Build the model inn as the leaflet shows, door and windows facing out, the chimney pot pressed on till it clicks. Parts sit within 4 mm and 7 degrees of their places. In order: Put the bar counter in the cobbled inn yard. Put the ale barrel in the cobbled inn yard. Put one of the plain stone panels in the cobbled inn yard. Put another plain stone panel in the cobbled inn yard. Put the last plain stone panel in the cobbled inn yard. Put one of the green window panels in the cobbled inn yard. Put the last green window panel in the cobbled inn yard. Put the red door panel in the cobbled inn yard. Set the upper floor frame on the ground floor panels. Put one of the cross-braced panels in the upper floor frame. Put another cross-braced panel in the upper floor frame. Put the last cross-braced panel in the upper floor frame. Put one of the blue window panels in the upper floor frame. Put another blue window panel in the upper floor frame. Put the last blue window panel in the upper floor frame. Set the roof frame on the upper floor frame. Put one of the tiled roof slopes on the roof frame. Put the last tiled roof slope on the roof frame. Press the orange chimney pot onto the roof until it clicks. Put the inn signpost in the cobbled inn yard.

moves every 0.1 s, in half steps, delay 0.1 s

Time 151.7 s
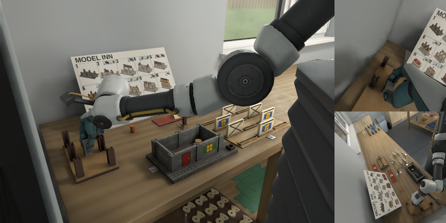C523 R439591397478597486446500584018t515530624i524562625m506563625r491540562l479539556e537528355

R510436499500494500500l500500498
R526416498500484500500r499500497l500500498
R548416499500472500500
R570434501500458500500r500501497l500501498
R588456502500446500500
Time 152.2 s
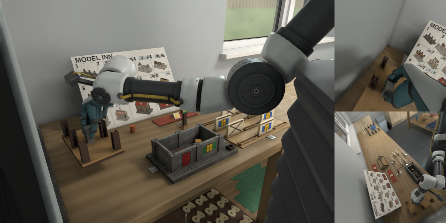C523 R445576397480597484436500577018t515529624i524562626m506563625r490540559l479540553e547535355

R596470503500442500500
R594474501500442500500r499501499l500501499
R594476501500442500500
R594476501500440500500
R594476499498440500500r500501499
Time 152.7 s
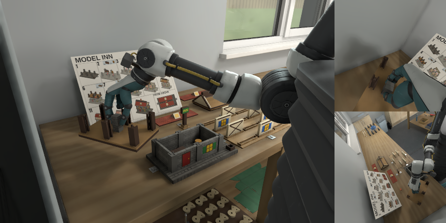C523 R468570398489597477408499539018t515529624i524562626m506563625r490542557l478541552e569542370

R592474498498442500500
R594474501498442500500
R594476501500442500500
R594476501500442498500
R592478498498444498500
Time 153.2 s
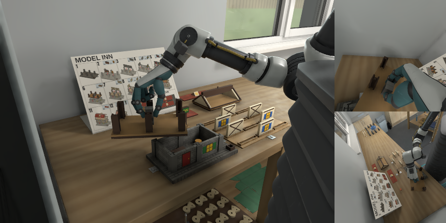C523 R492564398501597475401499490018t515529624i524562626m506563625r490542556l478542551e592533394

R592480500498444498500
R586494500498446500500
R572520501498454500500
R552544500498468500500
R528554500500484498500
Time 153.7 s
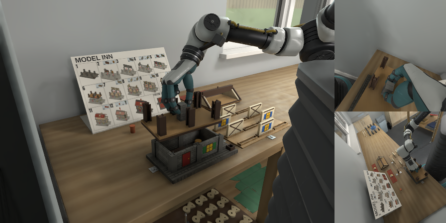C523 R514566399513597478415499447018t515529624i524562626m506563625r490542556l478542551e605518409

R510544499500494498500
hold
hold
hold
R500498500
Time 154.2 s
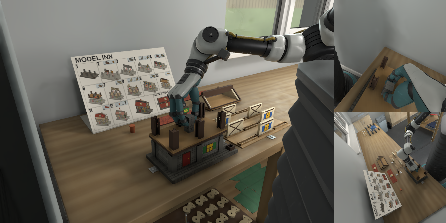C523 R515572399514596478417500445018t515529624i524562626m506563625r490542556l478542551e604522406

hold
R498498498498502502500
R496500498496504504500
R496504500496504502500
R498508498
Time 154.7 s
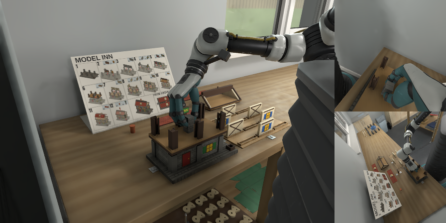C523 R515573399513596476416497446018t515529624i524562626m506563625r490542556l478542551e605521406

R498510498
R500512498
R498512498
R498510498
R500506498
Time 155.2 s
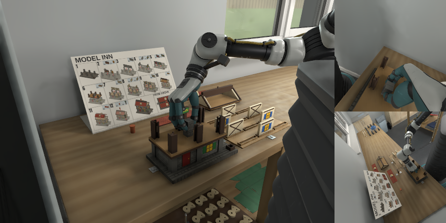C523 R515577399513596475416497447018t515529624i524562626m506563625r490542556l478542551e604524404

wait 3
Rt500507499i500496499
Rt500503500i500498500m500499500
R498498498t500499500i500501500m500501500
Rt500497500i499503500m500503500
Rt500495500i499505500m500505500
Rt500495500i500507500m500505500r500498503l500499503
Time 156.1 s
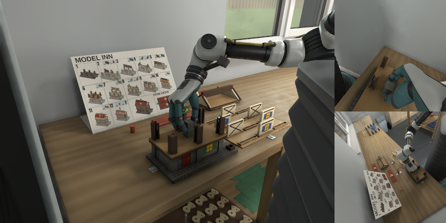C523 R515577399513596475415497447024t515526625i523565626m506566625r490542556l478542551e604524404

Rt500498500r500498506
Ri500502499r500498506l501497504
Rr500500503l501499505
Rr500500503
Rr500500504
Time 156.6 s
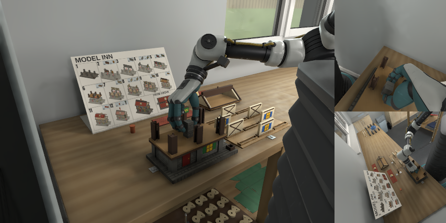C523 R515577399513596475416497447030t515524625i523569625m506569625r490540562l479539558e604524404

Rr500500504l500500502
R500496498r500500505
R500480498
R500460498
R496434504500504500500r500500499
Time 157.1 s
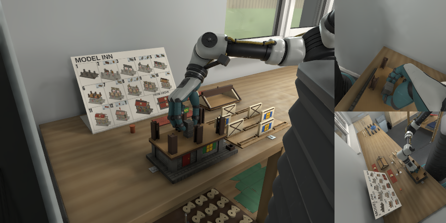C523 R515572399513596475415497447030t515524625i523569625m506569625r490540568l478539560e605522406

R489418509502508500500
R481428521504516502500r500500498
R472450530506522502500
R472476532504522502500
R474490528504520502500
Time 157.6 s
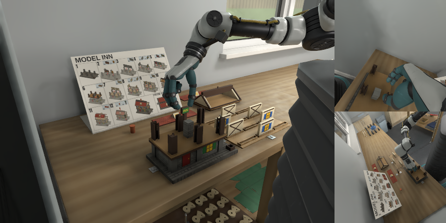C523 R510559405508597477409498458030t515524625i523569625m506569625r490540566l478539560e606511415

R469500536506526500500
R461502547510534501500
R450504561512542501500
R445506566512544501500
R452506557510540501500
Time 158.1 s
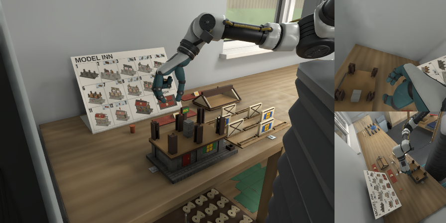C523 R498561419501599483401499490030t515524625i523569625m506569625r490540566l478539560e600519410

R465504542508528501500
R481502521506516500500
hold
hold
hold
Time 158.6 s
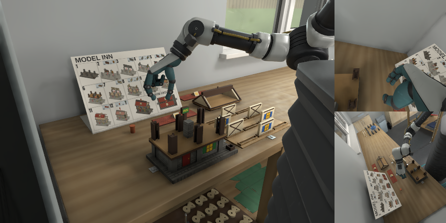C523 R495562423499599486400499500030t515524625i523569625m506569625r490540566l478539560e595523406

B497502498
B489508490
B478516478
B467524468
B460529462
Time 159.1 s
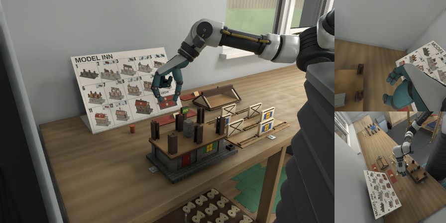C523 R511562419498599486400499507030t515524625i523569625m506569625r490540566l478539560e608523397

B458531460
B461530461
B468524468
B479516479
B491507491
